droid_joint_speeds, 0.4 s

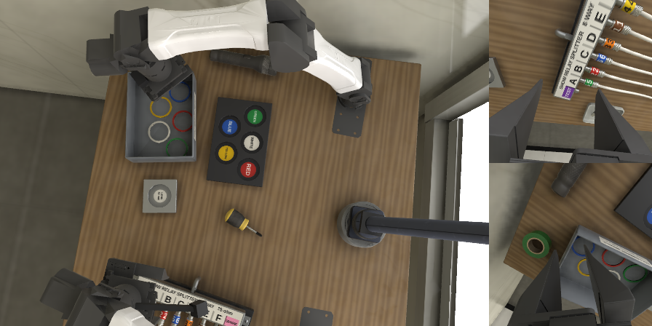R joints 13 39 58 86 99 -35, 451 -260 103, -1 -17 -99, -75 66 -11, 37. L joints 12 25 74 82 90 12, 388 220 124, 0 0 -100, 0 100 0, 75. Camera 254 63 947, 3 -16 -99, -98 -19 0

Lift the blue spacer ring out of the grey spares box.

[0.14, 0.06, -0.05, -0.05, 0.11, -0.58, 0.64, 0.00, 0.00, 0.00, 0.00, 0.00, 0.00, 0.00]
